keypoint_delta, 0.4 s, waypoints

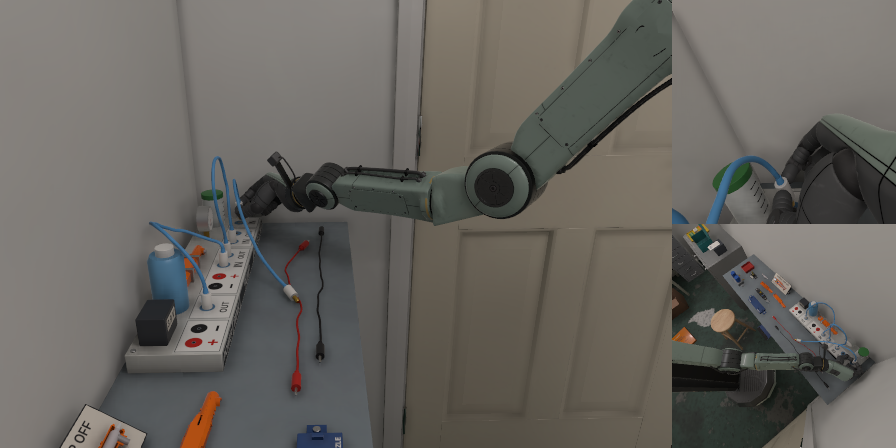R -217 408 1106, -84 54 6, 2 -9 100, 3, tips 23 40 128, 24 69 131, 8 54 76, -14 52 67. Base. Camera 467, 0 37 93, 100 0 0

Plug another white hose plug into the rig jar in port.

R500505504500499494500503485t502512494i502490495m500500500r500500500 B500500500
